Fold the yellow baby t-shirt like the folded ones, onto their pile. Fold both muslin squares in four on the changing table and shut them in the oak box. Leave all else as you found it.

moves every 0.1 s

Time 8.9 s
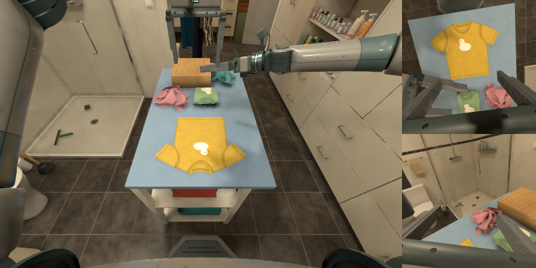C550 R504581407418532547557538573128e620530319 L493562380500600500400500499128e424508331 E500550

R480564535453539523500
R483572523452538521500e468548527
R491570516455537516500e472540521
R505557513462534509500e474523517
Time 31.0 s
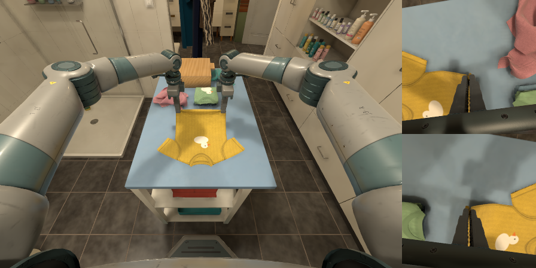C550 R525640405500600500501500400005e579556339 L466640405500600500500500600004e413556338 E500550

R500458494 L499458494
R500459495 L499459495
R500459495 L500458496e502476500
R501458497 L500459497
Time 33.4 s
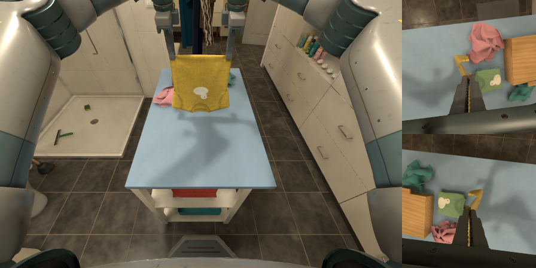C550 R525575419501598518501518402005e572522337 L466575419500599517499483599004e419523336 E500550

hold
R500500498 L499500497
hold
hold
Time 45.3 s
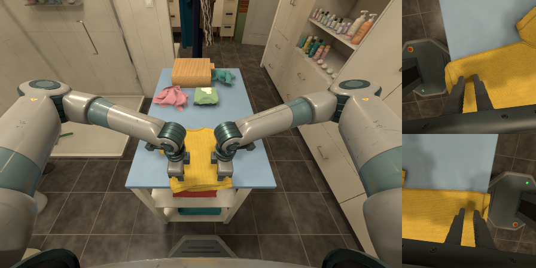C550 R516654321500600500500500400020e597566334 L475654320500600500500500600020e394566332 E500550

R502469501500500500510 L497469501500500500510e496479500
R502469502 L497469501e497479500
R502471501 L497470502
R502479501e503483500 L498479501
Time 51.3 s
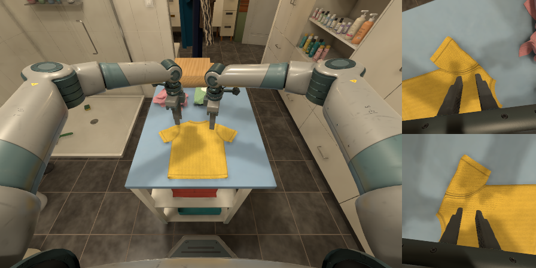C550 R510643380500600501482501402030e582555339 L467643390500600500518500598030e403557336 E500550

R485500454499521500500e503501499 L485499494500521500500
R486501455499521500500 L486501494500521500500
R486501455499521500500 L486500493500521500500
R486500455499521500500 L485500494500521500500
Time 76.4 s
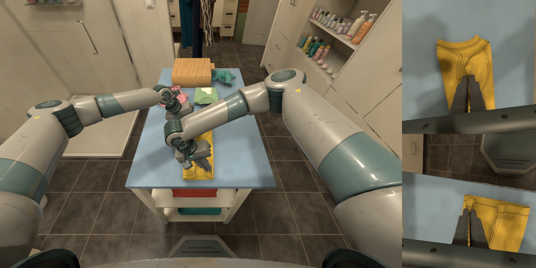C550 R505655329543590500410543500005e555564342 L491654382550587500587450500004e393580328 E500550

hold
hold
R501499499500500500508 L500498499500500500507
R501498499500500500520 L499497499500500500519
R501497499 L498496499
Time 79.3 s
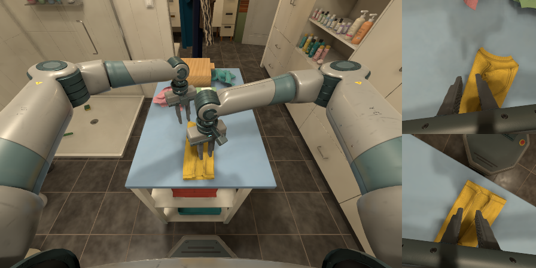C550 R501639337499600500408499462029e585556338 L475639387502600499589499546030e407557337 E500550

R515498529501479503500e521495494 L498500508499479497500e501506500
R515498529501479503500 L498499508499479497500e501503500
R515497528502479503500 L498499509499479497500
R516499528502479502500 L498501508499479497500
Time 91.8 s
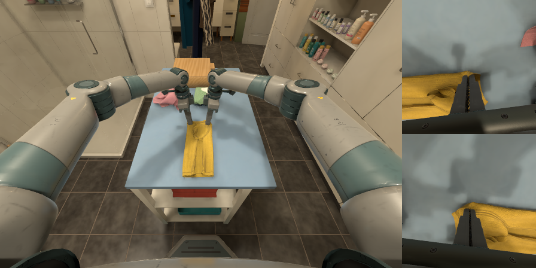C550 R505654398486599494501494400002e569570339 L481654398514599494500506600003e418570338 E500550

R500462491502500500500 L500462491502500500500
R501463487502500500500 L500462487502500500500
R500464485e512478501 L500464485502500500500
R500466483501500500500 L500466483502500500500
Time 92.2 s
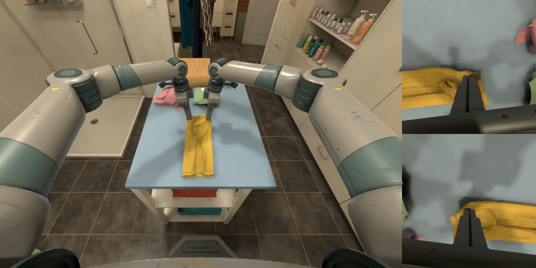C550 R505642395486599496501496400002e576562340 L481642394514599497500503600002e412562338 E500550

R499467481501500500500 L499468481
R499469477502500500500 L499469477501500500500
R499471474 L499471475501500500500e484482496
R500473472502500500500 L500473472502500500500
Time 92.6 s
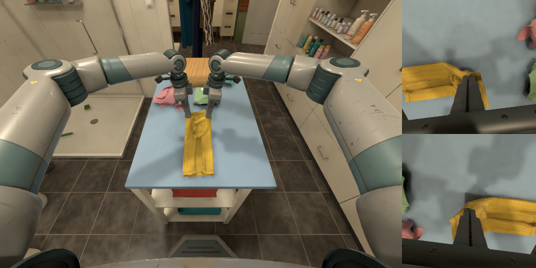C550 R505632387486599499500499400002e582555339 L481632387514599499499501600002e405556336 E500550

R500475471 L500475471502500500500
R500478469503500500500 L500478468503500500500
R500480468505500500500 L500480468505500500500
R500483466507500500500 L500483466507500500500
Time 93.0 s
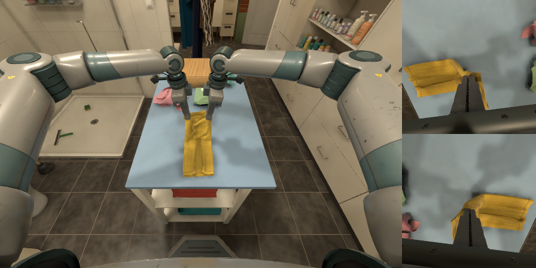C550 R505625377487599504500504400002e589550337 L481625377514599504499496600002e398550334 E500550

R500485465508500500500 L499485465508500500500
R500489464508500500500 L499488464508500500500e483488492
R499491464508500500500e512490495 L499491464507501500500
R499494464507500500500e509491496 L500495464507500500500
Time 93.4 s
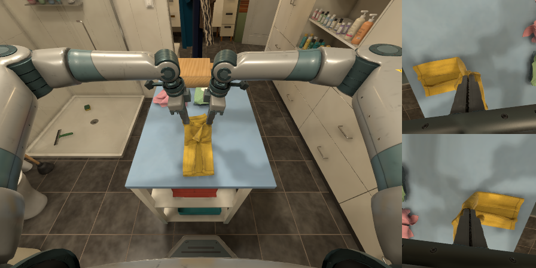C550 R504621366486598514500514401002e595546335 L481620366514598513500486599002e392546331 E500550

R499496465507500500500e507493497 L500497465507500500500
R500499474e505498498 L500499475505500500500
Re503501499 L500499486
hold
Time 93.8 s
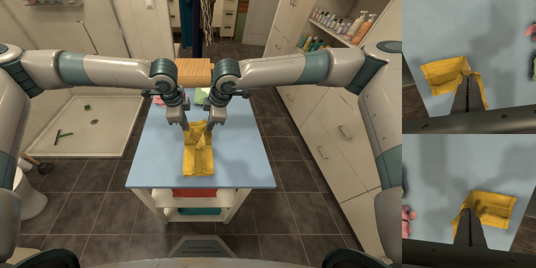C550 R504621358486597519500519402002e597544335 L481620358514597519500481598002e389544330 E500550

hold
hold
L500499499
hold
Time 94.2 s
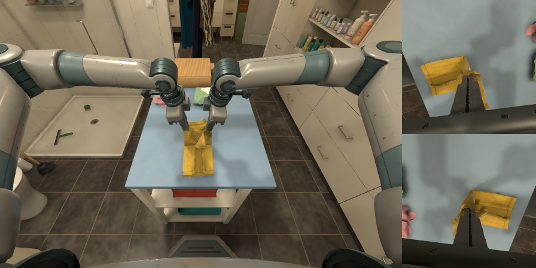C550 R504621358486597518500518402002e597544334 L481620358514597518500481598002e389544330 E500550

hold
hold
hold
hold
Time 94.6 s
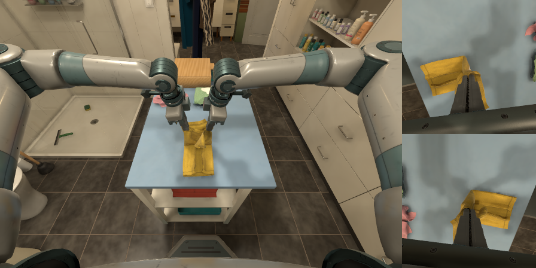C550 R504621358486597518500518402002e597544334 L481620358514597519500481598002e389544330 E500550

hold
hold
hold
hold
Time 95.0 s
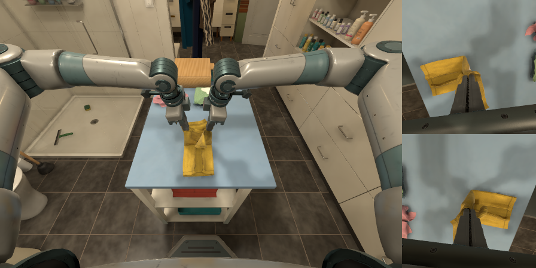C550 R504621358486597518500518402002e597544334 L481620358514597519500481598002e389544330 E500550

hold
hold
hold
hold
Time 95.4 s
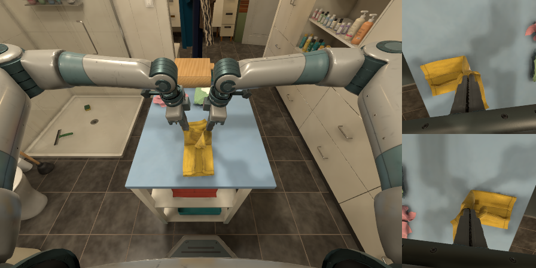C550 R504621358486597518500518402002e597544334 L481620358514597519500481598002e389544330 E500550

hold
hold
hold
hold
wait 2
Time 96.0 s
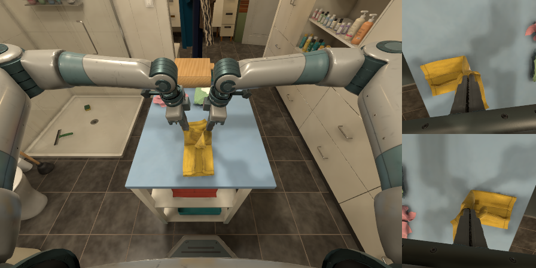C550 R504621358486597518500518402002e597544334 L481620358514597519500481598002e389544330 E500550

R500499500 L500499500
R500499501 L500499501 B498500500
R500499503 L500499503 B496500500
R500499504 L500499504 B495500500
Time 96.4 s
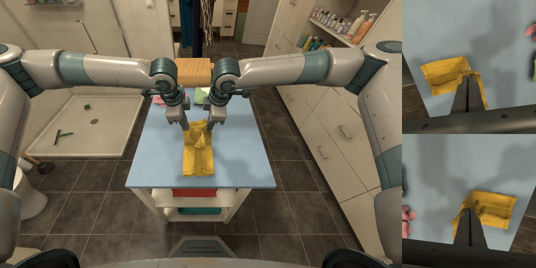C550 R504621359487597518500518402002e597544334 L481621358514597518500482598002e389544329 E500550

R500499505 L500499505501500500500 B494500500
R500499508 L500499508 B492500500
R500500510 L500500510 B490500500
R500499511 L500499511 B490500499
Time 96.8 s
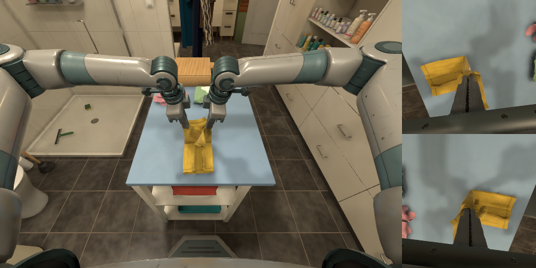C550 R504621361487597518500518402002e596544334 L481621361514597519500481598002e389545329 E500550

R501499512501500500500 L500499512 B489500499
R501499514 L501499514 B488500500
R501499516 L501499515 B486500500
R500498516 L500498516 B485500500
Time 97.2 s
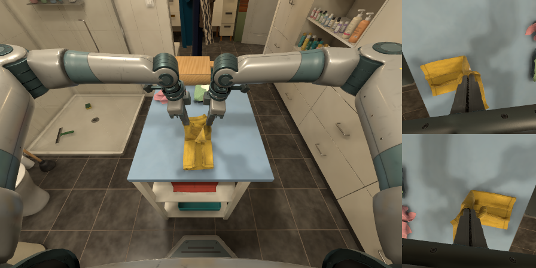C550 R504621366487597518500519402002e596545335 L481621366514597519500481598002e390545330 E500550

R500498517 L500498517 B484500500
R500499517 L500499518 B484500500
R500499519 L500499519 B484500499
R500500520e492501503 L500500520 B483500499
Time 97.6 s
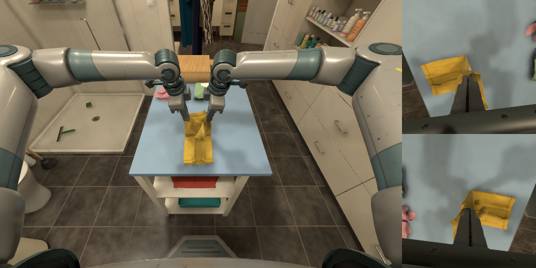C550 R505621373487597519500519402002e594546335 L481620373514597519500481598002e392546332 E500550

R500499521e492501503 L500499520 B483500500
R500499520e492502503 L500499520 B482500500
R500498520e492502503 L500498520 B482500500
R500499520 L500499521 B482500500
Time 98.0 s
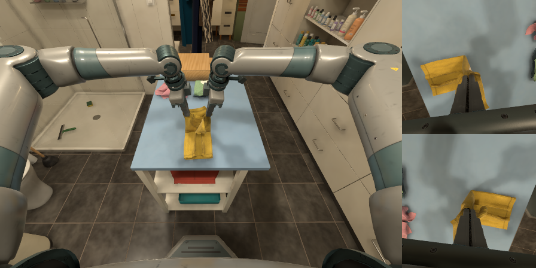C550 R504621380487597518500519402002e592545336 L481621380514597518500481598002e394546332 E500550

R500499520 L501499521 B482500500
R500500521 L500499521 B482500499
R500499520 L500499520 B483500499
R500498519 L500498519 B484500500
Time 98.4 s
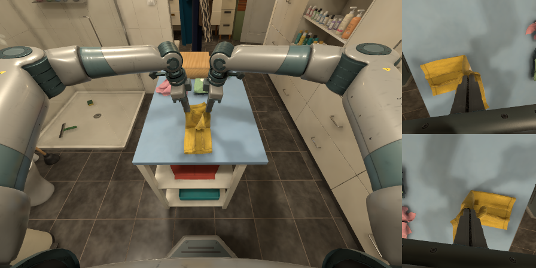C550 R504621387487597518500519402002e589546337 L481621387514597519500481598002e397547334 E500550

R500498519 L500499518 B484500500
R500499518 L500499518 B484500500
R500499517 L500499517 B485500499
R500499515 L500498516 B486500500
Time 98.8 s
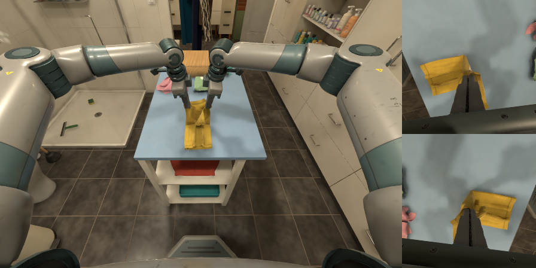C550 R504621394487597518500519402002e586547338 L481621394514597519500481598002e400548335 E500550

R501499515 L500499515 B487500500
R500499514 L500499513 B488500500
R500499512 L500499512e511500504 B490500499
R500499510 L500499510 B491500500
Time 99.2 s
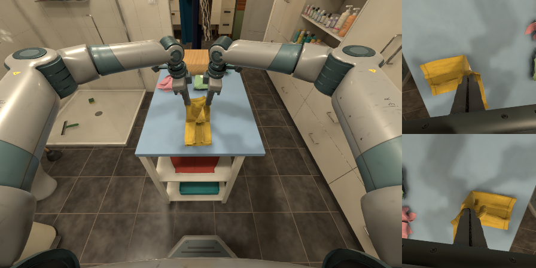C550 R504621399486597518500519402002e584548339 L481621399514597519500481598002e403548336 E500550

R501499509 L500499509 B492500500
R501499508 L500499507 B493500500
R500499505 L500499505 B495500500
R500499504 L500499504 B496500500
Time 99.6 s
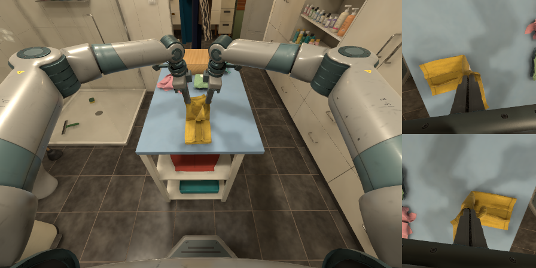C550 R504621402486597519500519402002e582549339 L481621402514597519500481598002e404548336 E500550

hold
L501499501
hold
hold
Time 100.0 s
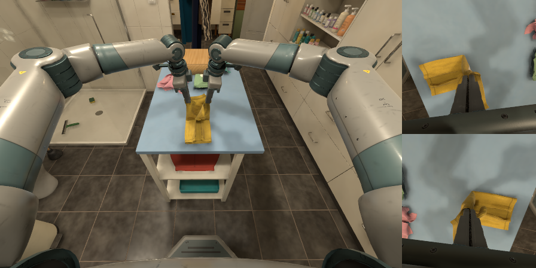C550 R504621403487597519500519402002e582549339 L481621403514597519500481598002e405549336 E500550

hold
hold
hold
hold
R500500493504500500500 L500500493504500500500
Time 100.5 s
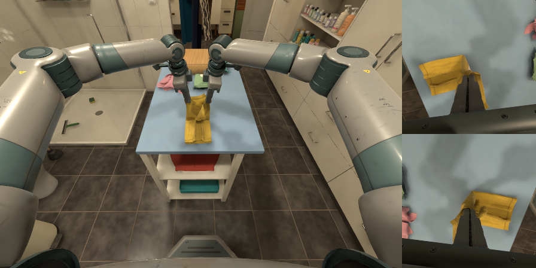C550 R504621403487597519500519402002e582549339 L481621403514597519500481598002e405548336 E500550

R499501486507500500500 L499502487507500500500
R499502481510499500500 L498502481510500500500
R498501478511499501500 L498502478511500500500
R499504475514499500500 L499505475514500500500
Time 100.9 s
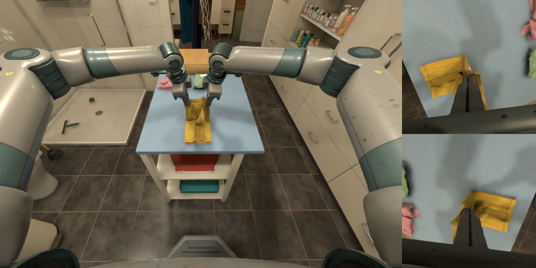C550 R504622397486594530501530405002e587548338 L480622397513594530500470595002e399548334 E500550

R499508471518500500500 L499509471518500500500
R500514469520500500500 L500514469520500500500
R499516468521500501500 L500516468521500500500
R499519470521499501500 L500519470521500500500
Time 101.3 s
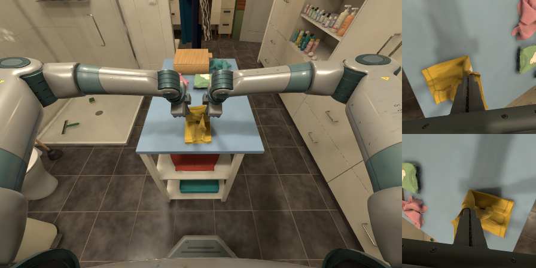C550 R504626389486586548501549413002e594551336 L480626389513587548500451587002e391552331 E500550

R499521472522499500500 L501520472522500500500
R499523475522500500500 L500523475522500500500
R500525477522500500500 L500525477522500500500
R499527480522500500500e492545497 L500527480522500500500
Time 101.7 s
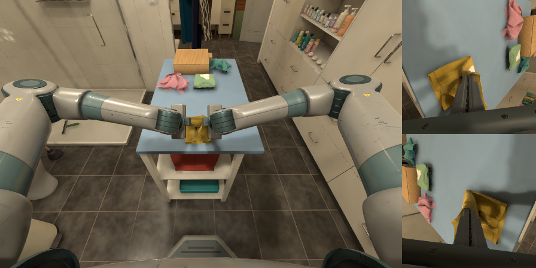C550 R504634380486572568501569428002e595564335 L480634380513572569500431572002e389564330 E500550

R499529482522500500500e489549495 L500529482522501500500
R499530485523500500500e486552493 L500531485523500500500
R499532488523500500500e486554491 L500532488523500500500
R499533491523500500500e485553489 L500533491523500500500e513553488
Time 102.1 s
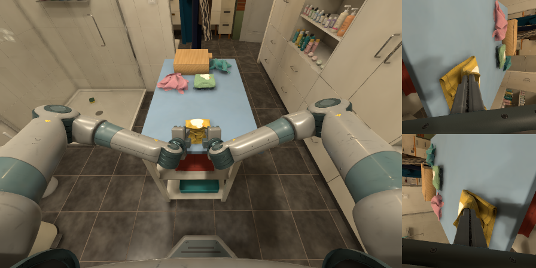C550 R503646375486549586501587451002e591580333 L480646374513549586500413550002e392582327 E500550

R499532493521500501500e484549488 L501532493521500500500e513548487
R500522495515500501500 L500522496515501500500e510533490
R499511497 L501511497e505517494
R500502499 Le502504499
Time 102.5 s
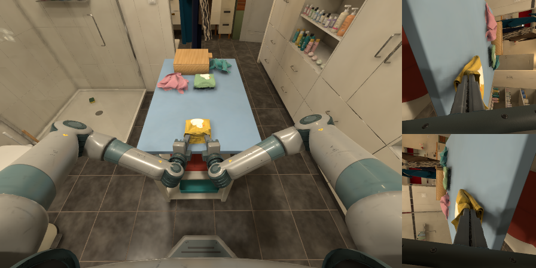C550 R503653373485534593500594465002e587594329 L480653373513535593500406535002e395595323 E500550

L500499499501500500500
hold
hold
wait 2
R500499499501500500510 L500499499500500500510
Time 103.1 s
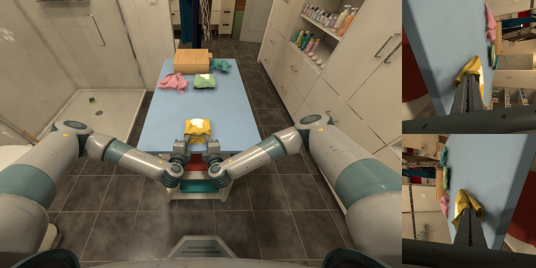C550 R503653373485534593500594465002e587594329 L480653373513534593500406535002e395595323 E500550

R500500499501500500511 L500500499500500500511
hold
R500501497 L500500498
R501500492 L500500493
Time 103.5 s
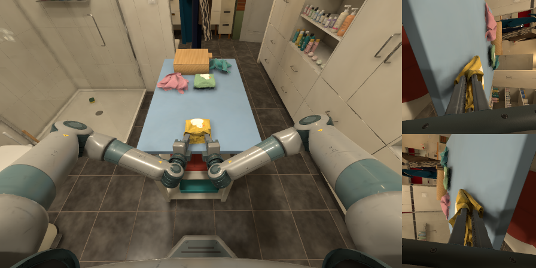C550 R503654373485534593500594466013e587594329 L480654373513534593500406535013e395595323 E500550

R502499487 L499499487
R502498483 L499498483
R502496482500500500503 L498497481500500500503
R504493479497500500500 L497493479498500500503e497499499
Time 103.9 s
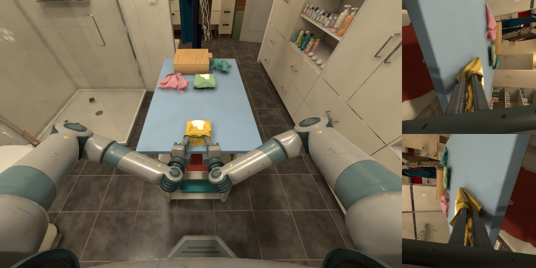C550 R504654369485534593500594466013e587596328 L480653369513534593500406535013e394597322 E500550

R507489478495500500500 L494489477495500500504e493492500
R509486477493500500500 L493485477493500500500
R510485477493500500504 L492485476492500500503
R510484477492500500500e511486502 L491485477493500500500
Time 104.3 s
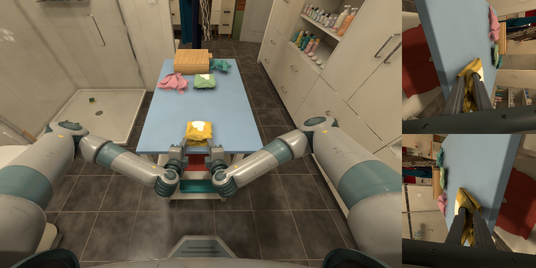C550 R506650361485540590500591459020e591594328 L477650361513541590500409541020e391595322 E500550

R510485478493500500500 L491485478493500500500
R507489485495500500500 L494489484
hold
hold
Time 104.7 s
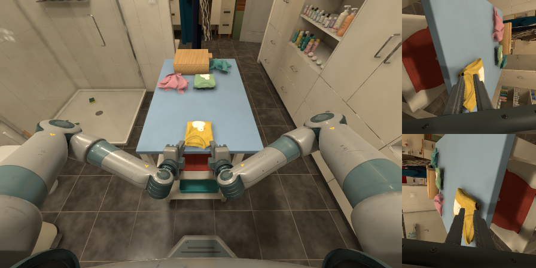C550 R509646356485546587500588453020e594591328 L475646356514546588500412547020e388592321 E500550

R500499499
hold
hold
hold
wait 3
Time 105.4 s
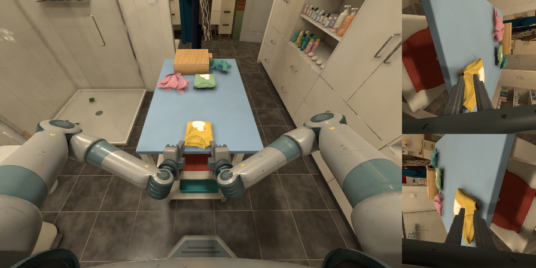C550 R509646356485546587500588453020e593591328 L475646355513546588500412547020e388592321 E500550

R500499494501499500504 L500495503495497497506
R500500490502498501508 L500492508490494495512
R501500486503497501500 L500488511487492493500
R501501485504497502504 L500487512486491492506e497479507
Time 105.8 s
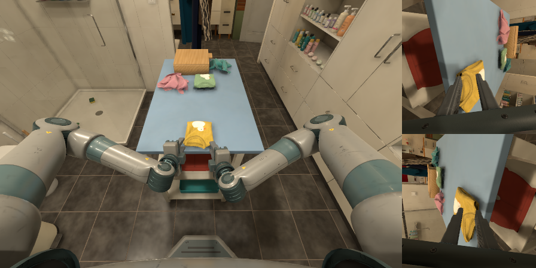C550 R509646353483545588500589455028e594592328 L475644358511553584493416554032e388590322 E500550

R501501485504497501500 L500487511486491492500
R500501484504497502504e506514491 L500487512486491492506
R500500485504497501500e509517488 L500487511486491492500
R500501485503497502504e511518486 L500487511486491492506
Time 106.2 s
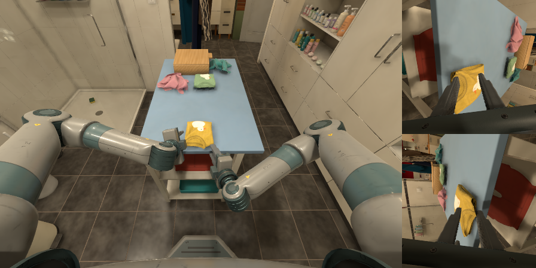C550 R509647348479541589500591459036e596597325 L475640362508566575479427566044e387583324 E500550

R499501486504496501500e511516486 L502488511486491492500
R499501487504496502503e510515486 L503490512486491492503
R498502488504497501500e508516487 L504493512487488492500
R498503490504498501503e506516487 L505497513488486493504
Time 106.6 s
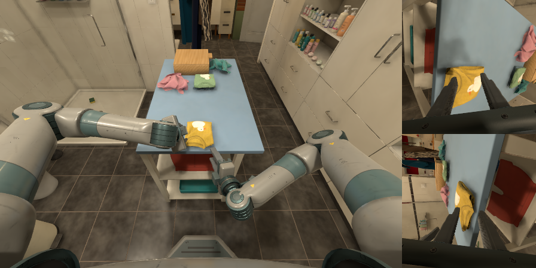C550 R509647344475536590500593462043e599602320 L475637366507576564465442573053e386578325 E500550

R497504492504498501500e505516487 L507500513488484494500
R497504493504498501503e505515487 L507502514489483495503
R497505494503498501500e505515487 L508504514489482495500
R496504494504498500503e504515487 L508504514489482496503
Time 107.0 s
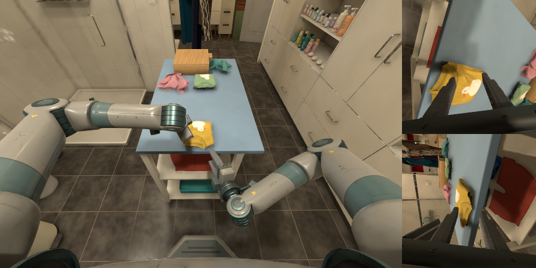C550 R508649342473533591500594466049e600608316 L477637371502583555449453572060e393578329 E500550

R496505494504498500500e504515487 L509504513489483495500
R496505494504498500503e504514487 L509504513489483495504
R496505494503498501500e504513487 L509504513489483495500
R496504494503498501503e504512487 L509503514489483495503
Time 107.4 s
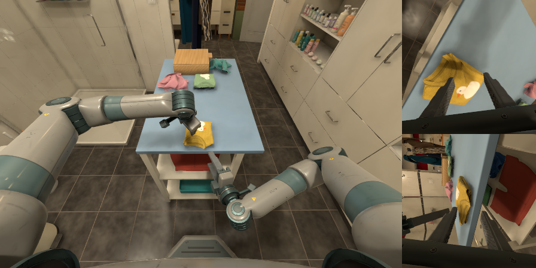C550 R507651341471529591501595470055e601613311 L480639376497590543433466566067e400579331 E500550

R496504494504498501500 L509503514489482495500
R496505493504498500503 L509503513489482495504
R495505493504498500500 L510503513489483495500
R495505494504498501503 L510503513489483495503
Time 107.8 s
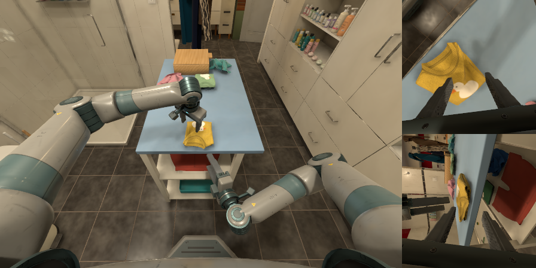C550 R505653338469524592501597475061e602617308 L484641381494596528417480552074e408580334 E500550

R495505494 L510503513489483495500
R496505494503499501503 L510503513489483495503
R496504494504498500500 L510503513489483495500
R496505494504498500503e501508491 L510503513489483495504
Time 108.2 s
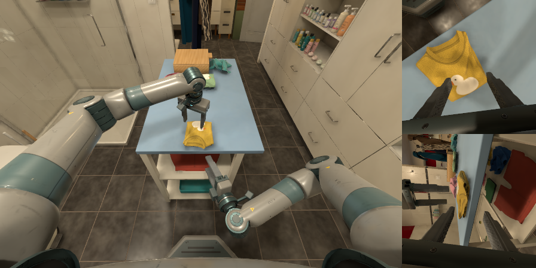C550 R503655337467521592500598478067e600619307 L487642386496599513407491536080e416581336 E500550

R496505494504498500500 L510504512489482495500
R497505494503499501500 L511506511490482496500
R497505494 L510510510493483497500
R497506494501499500500 L508513509497485498500
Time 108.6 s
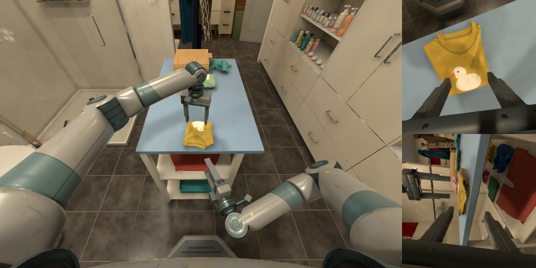C550 R502657335465517592500598482070e600622304 L491645390499600500401499516084e425582337 E500550

R497506495 L507517507500486499500
R498506495 L506518506501486500500
L505513503501490500500
hold
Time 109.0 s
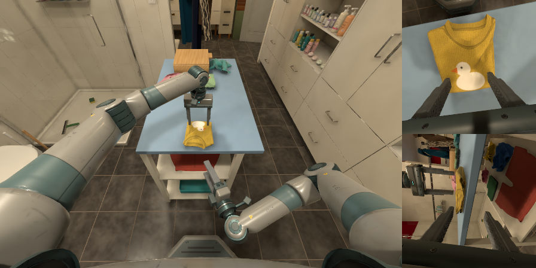C550 R502659333465517592500598482070e600623303 L493651393500600499400500500084e430585336 E500550

hold
hold
L499499499
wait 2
L499499499
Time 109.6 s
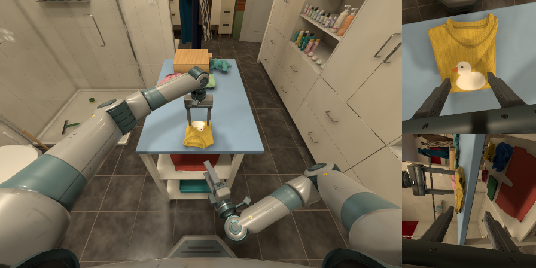C550 R502659333465517592500598482070e600623303 L493651393500600500400500499084e430585336 E500550

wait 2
L499503499
L499508499
L499512499
L499512498
